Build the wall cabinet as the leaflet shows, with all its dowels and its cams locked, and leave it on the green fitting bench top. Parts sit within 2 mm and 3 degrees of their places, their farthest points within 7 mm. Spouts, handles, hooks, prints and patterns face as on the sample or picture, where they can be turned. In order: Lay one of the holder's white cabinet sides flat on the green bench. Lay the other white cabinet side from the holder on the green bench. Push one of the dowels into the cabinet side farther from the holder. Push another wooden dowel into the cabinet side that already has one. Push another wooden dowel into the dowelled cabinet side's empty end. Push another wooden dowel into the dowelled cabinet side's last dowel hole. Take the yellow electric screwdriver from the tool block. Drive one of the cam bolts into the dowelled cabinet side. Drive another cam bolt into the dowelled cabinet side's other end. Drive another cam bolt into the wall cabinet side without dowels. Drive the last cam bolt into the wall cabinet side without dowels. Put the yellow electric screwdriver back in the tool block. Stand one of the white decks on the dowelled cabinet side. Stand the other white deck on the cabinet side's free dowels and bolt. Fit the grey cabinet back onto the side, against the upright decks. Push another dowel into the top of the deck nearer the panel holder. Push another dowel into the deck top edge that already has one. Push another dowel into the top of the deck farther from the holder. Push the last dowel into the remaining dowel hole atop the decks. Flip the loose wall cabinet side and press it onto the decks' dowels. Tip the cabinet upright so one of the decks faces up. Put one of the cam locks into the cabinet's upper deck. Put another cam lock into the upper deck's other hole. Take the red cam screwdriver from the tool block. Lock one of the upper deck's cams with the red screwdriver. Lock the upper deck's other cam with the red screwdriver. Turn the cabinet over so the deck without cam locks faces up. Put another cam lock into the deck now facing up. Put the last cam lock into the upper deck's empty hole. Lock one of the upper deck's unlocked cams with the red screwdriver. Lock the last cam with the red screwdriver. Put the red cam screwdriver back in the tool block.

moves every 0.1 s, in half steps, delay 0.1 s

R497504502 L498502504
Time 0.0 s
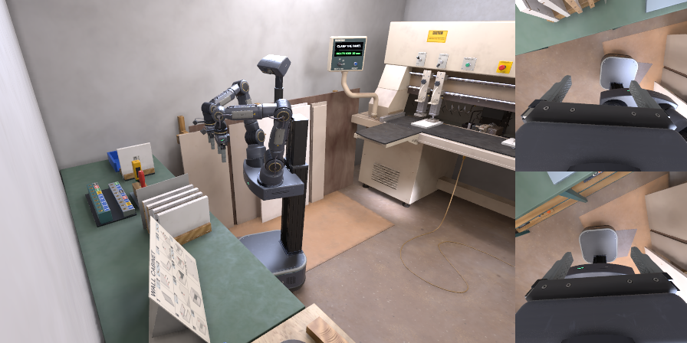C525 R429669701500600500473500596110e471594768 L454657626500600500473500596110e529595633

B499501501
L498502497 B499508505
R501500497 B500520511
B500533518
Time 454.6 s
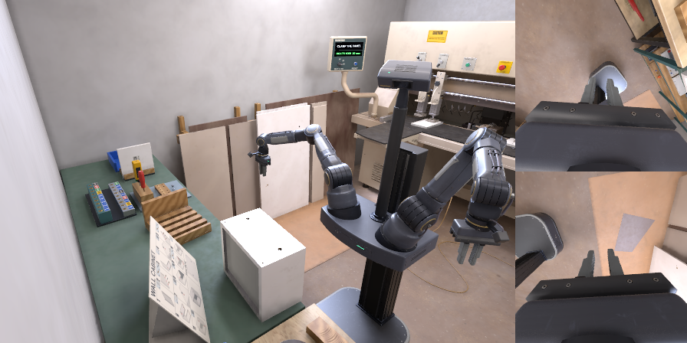C525 R509715692500600500448500585024e580639665 L651655422500600499402500518020e690589490

B501498501
B506492505
B512484510
B519475515
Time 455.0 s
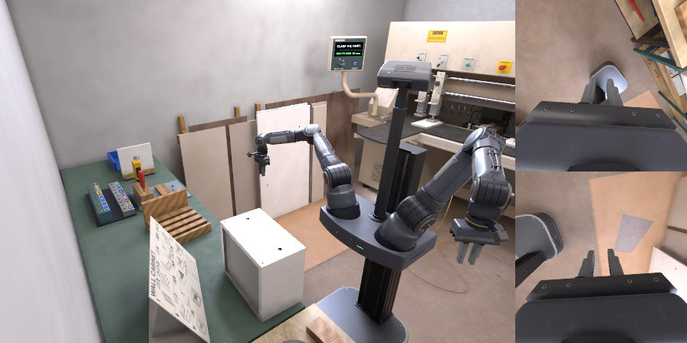C525 R505715691499600500447500585024e578639665 L650655423499600499401500517020e688589491

R496502500 B524468520
L497500499 B530461525
B534457528
B538452531
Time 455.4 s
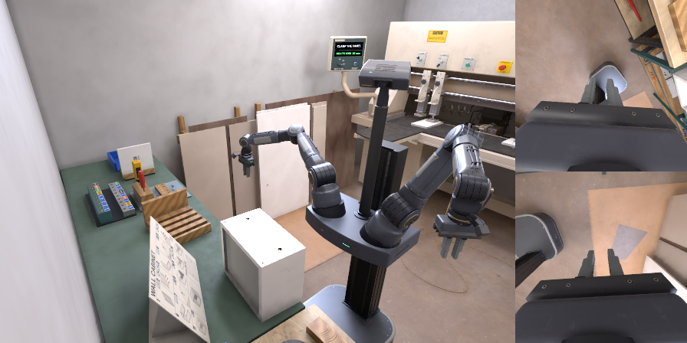C525 R479715688500600500442500581024e556639666 L640655430500600499401500511020e676589499

B541448533
B541447533
B541447534
B542447534
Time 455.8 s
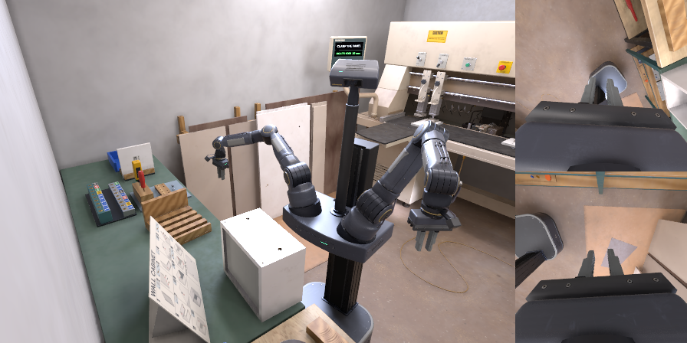C525 R439715679500600500434500575024e519639665 L625655438500600499400500501020e655589510

B540450532
B535456529
B531460526
B526465522
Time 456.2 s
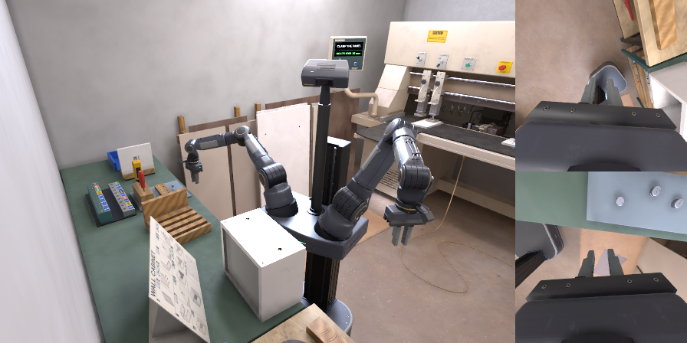C525 R402715667500600500427500568024e482639660 L610655445500600499400500492020e632589519

B522472518
B516480513
B509488507
hold
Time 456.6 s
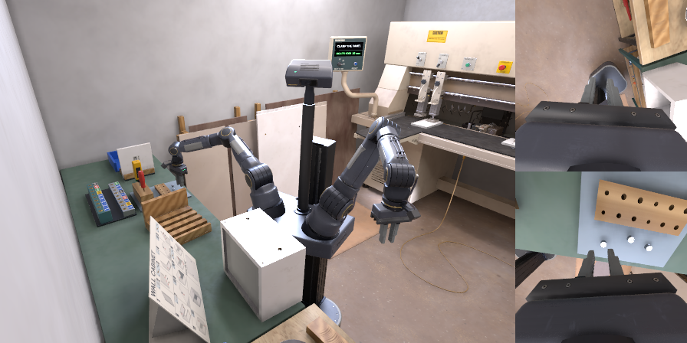C525 R385715660500600500424500565024e462639656 L602655447500600499401500487020e619589523

hold
hold
hold
hold
